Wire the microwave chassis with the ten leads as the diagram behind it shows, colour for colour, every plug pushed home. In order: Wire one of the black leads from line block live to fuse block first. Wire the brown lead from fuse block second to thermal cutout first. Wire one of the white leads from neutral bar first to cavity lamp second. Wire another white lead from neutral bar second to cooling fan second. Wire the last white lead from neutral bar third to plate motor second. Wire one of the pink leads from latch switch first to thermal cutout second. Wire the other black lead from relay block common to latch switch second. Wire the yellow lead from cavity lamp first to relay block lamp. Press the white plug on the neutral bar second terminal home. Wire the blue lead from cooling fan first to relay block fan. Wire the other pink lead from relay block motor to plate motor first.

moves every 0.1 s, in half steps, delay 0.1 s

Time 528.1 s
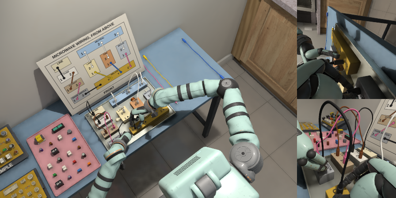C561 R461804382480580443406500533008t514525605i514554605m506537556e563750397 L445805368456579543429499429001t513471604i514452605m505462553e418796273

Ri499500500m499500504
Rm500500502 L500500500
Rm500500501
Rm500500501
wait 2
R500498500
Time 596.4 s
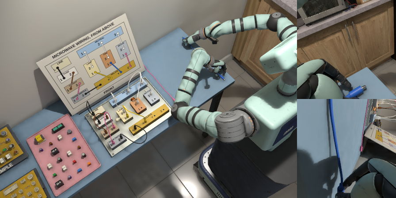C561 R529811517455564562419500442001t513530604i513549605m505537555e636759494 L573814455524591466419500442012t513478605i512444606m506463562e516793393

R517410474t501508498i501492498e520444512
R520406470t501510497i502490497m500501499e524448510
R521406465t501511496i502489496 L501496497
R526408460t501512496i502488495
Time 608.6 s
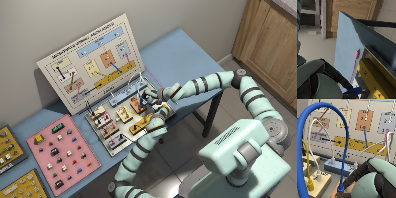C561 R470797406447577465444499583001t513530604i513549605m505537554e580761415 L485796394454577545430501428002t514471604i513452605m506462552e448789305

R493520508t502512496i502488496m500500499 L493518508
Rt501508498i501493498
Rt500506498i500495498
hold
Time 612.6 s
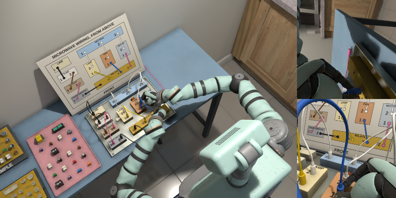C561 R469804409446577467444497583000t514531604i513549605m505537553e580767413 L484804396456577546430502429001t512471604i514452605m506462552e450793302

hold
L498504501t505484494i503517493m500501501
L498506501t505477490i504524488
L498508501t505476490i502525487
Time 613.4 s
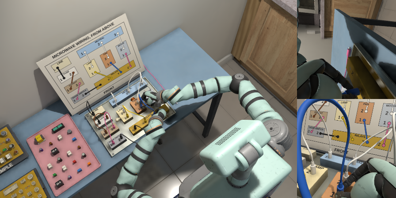C561 R469804409446577467444497583000t514531604i513549605m505537553e579767413 L485805396456577546430503429001t511471604i513453605m506462553e450793302

L496514498
hold
Rt499512496
L497504499
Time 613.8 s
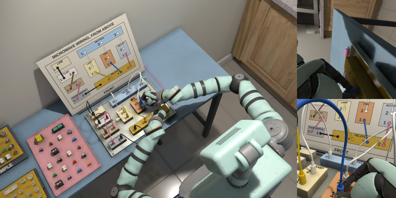C561 R469804409446577467444497583000t514531604i513549605m505537553e579767413 L484807396456577546430502429001t514470604i513452605m506462552e450794301

hold
hold
hold
R499502498 L498500501
R497500499t499509497i502490497 L500498500t503482493i504519491
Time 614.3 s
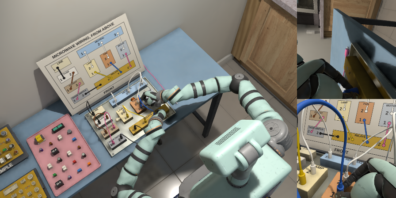C561 R469804409446577467444497583000t514531604i513549605m505537553e579767413 L484806396456577546430502429001t514470604i513452605m506462552e450794301

Rt500503499i501496499 Lt501494498i501506498
R500500500t500499500i500501500 Lt499500500i500499500
Rt500499500 Lt500501500i500499500
Rt500498500i499502500 Lt500501500i500498500
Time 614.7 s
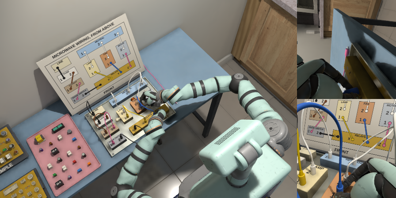C561 R469804409446577467444497583002t514529604i513550605m505537553e579766413 L484806396456577546430502428003t514472604i513450606m506462552e450794302

Rt500499500 L500498500t500502500i500498500
Lt500505500i500494500m500500501
Lt499506500m500503503
Lt499504500m500501503
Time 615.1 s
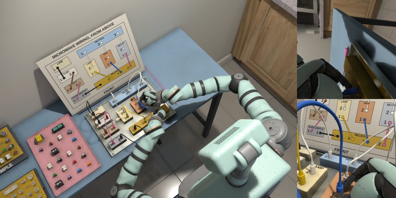C561 R468805409446577467444497583004t514528604i513552606m505537553e579767413 L484807397456577546430502428008t514475604i513446606m506462553e450794302

Lm499501507
Lt499500500m499499506
Rm500500502 Lm500500505
Rt500499500
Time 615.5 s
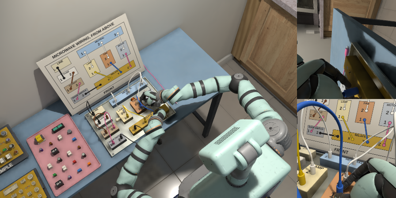C561 R468805409446577467445497583004t514528604i513552606m505537553e579767413 L484807397456577546430502428011t513478604i513443606m505463560e450794302

Lm500500502
Rm500500502
R501496497m500501503
R498494497t499499500m500499505
R498490497m500499505
R498492497
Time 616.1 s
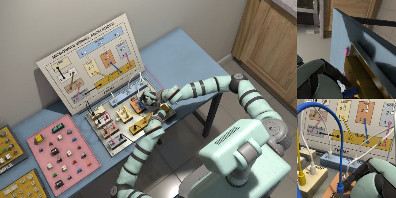C561 R468804409446577467445497583005t513527604i513552606m505537558e579766413 L484807397456577546430502428011t513478604i513443606m505463562e450794302

hold
Rm500500502
hold
Rt500501500i500497500
Rt500504500i501494500
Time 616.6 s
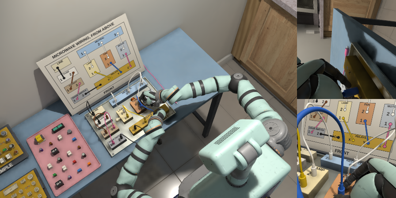C561 R468804409446577467445497583005t513526604i513552606m505536562e579766413 L484807397456577546430502428011t513478604i513443606m505463562e450794302

Ri501494500
Rt500504500i500498499
Rt500503499i501495498
Rt500507498i501491497m500500498
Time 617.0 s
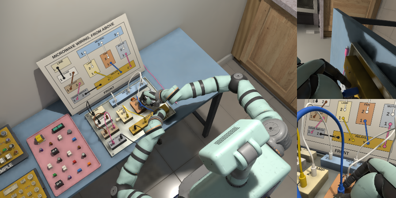C561 R468804409446577467445497583002t513528605i513549606m505536562e579766413 L484807397456577546430502428011t513478604i513443606m505463562e450794302

Rt501510497i502487496m500500497
Rt501510497i502488496
Rt501511496i502488496m500500497
Rm500500497
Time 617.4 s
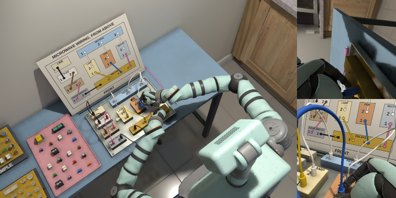C561 R468804409446577467445497583001t513528604i513548606m506536559e579766413 L484807397456577546430502428011t513478604i513443606m505463562e450794302

hold
Rt501513496i502487495m500500497
R503498498t502519493i503481492
R503500498t503521492i504479491m500500497
R502502499i504479490
R501502497m500501498
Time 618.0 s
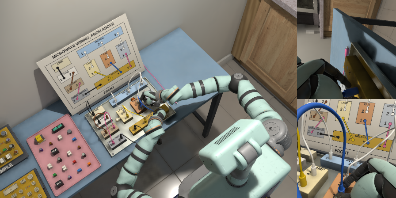C561 R468804409446577467445497583000t513529604i515547606m506537555e579766413 L484807397456577546430502428011t513478604i513443606m505463562e451794302

R501504497
R502506499
R503506498
hold
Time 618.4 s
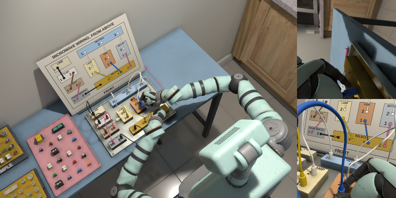C561 R468804409446577467444497583001t513528604i514546605m506537553e579767413 L484807396456577546430502428011t513478604i513443606m505463562e451794302

hold
hold
R501508497
R499510498t502522491e495500498
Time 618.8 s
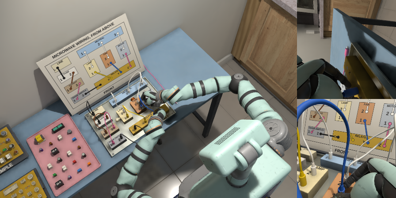C561 R468804409446577467444497583001t513528604i514546605m506538553e579767413 L484807397456577546430502428011t513478604i513443606m505463562e451794302

R499512498e495500498
R502512499
R501514497
R501516497
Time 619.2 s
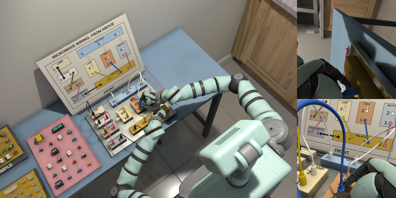C561 R468805409445577467445496583001t515529604i513547605m506538553e579766413 L484807396456577546430502428011t513478604i513443606m505463562e451794302

hold
hold
hold
hold
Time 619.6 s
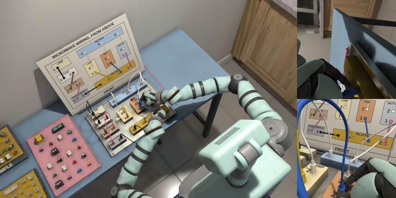C561 R468806409446577467445497583001t515529604i513547605m506538553e579767412 L484807397456577546430502428011t513478604i513443606m505463562e450794302

R501502497t499521492i504479490
R499498498t499516494i503484493
Rt500506498i501494498
Rt501500500i500501500
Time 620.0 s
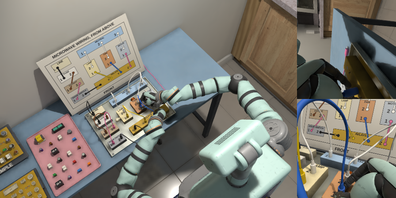C561 R468806409446577467445497583001t515529604i514547605m506538553e578767412 L484807397456577546430502428011t513478604i513443606m505463562e450794302

Rt501499500i500502500
Rt500499500i500502500
Rt500498500i500502500
hold
hold
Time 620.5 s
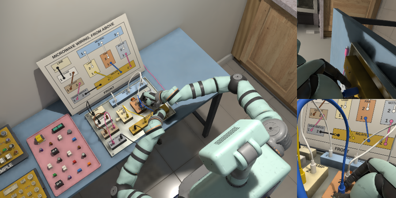C561 R468806409446577467445497583005t516526604i514550606m506538553e578767412 L484807397456577546430502428011t513478604i513443606m505463562e450794302

R504492500t499500500i499503500m500500501 L502494496
R514476504t498501500m500499504 L510476490
R522454511t498499500i499503500 L517454481
R523434512t498497500i500504500m500498504 L520434479
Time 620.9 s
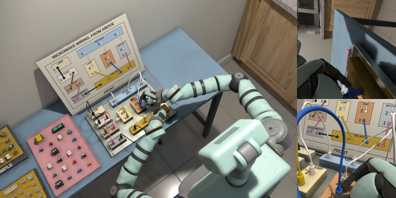C561 R469803410446577467445497583006t514526605i513552606m506537556e580766413 L485803395456577546430502428011t513478604i513443606m505463562e450793302

R522420511m500500505 L520420482
R519420510503498498500e517442513 L518420483497500499500
R517424509506494499500e513440511 L515424482496500498500
R516432507510490497500m500500502 L514434485494502494500
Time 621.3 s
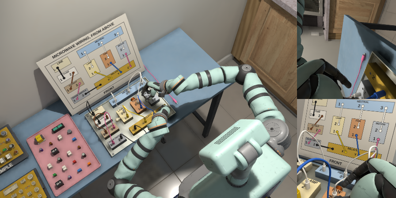C561 R474786413446578468444495583011t513523605i513556606m506536561e584755416 L489787391456578545430502429011t513478604i513443606m505463562e448786308

R513442507511488496500 L514442488491502492500
R510454506515484494500 L512454489488502491500
R508468502520482491500 L512468489487502489500
R506478503525480491500 L512480489483502487500
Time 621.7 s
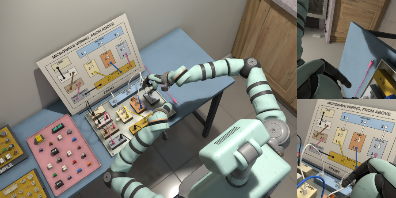C561 R477775414453583471435489575011t513523604i513556606m506536562e587745418 L492776389462583540429501430011t513478604i513443606m505463562e445776314

R505484502526476492500 L512486489482504485500e500484512
R505488502525476491500 L510488490482504485500
R505488502526476490500 L511490491482504485500
R505488502526476490500 L511490491482504485500
